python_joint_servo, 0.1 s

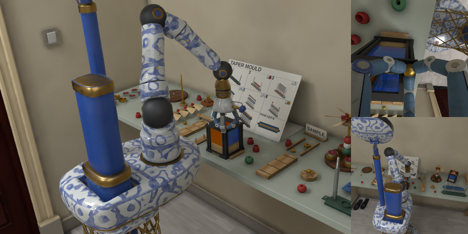R joints -59 29 -71 136 42 42 161, 368 -13 129, 0 0 -100, -92 40 0, 13, tips 0 -14 132, 12 7 131, -13 6 132. Torso joints 533. Base. Camera -680 -1077 891, 55 72 -42, 77 -63 -8
arm.servo_j([-1.037, 0.507, -1.231, 2.367, 0.737, 0.740, 2.807])
arm.gripper.move(0.013)
arm.move_thumb(0.000, -0.014, 0.132)
arm.move_index(0.012, 0.007, 0.131)
arm.move_middle(-0.013, 0.006, 0.132)
torso.move(0.533)
base.move(0.000, 0.000, 0.000)

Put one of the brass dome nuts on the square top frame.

arm.servo_j([-1.036, 0.507, -1.229, 2.367, 0.735, 0.740, 2.804])
arm.gripper.move(0.014)
arm.move_thumb(0.000, -0.016, 0.132)
arm.move_index(0.014, 0.007, 0.131)
arm.move_middle(-0.014, 0.006, 0.132)
